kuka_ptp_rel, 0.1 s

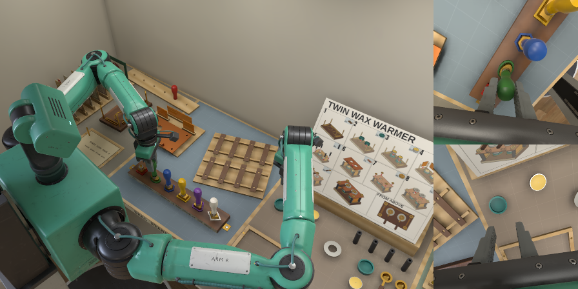R joints 92 57 -80 96 -88 101 -141, 603 -361 145, 0 0 -100, 0 -100 0, 32. L joints 92 26 -85 130 -85 93 -134, 370 44 100, 0 -1 -100, -85 -52 0, 25. Torso joints 551. Base. Camera -100 -763 1166, 47 49 -73, 71 -70 -1

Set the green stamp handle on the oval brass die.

L: PTP_REL {A1 -0.36, A2 0.02, A3 0.33, A4 -0.01, A5 -0.11, A6 0.30, A7 -8.97}
L: GRIP(15.4)
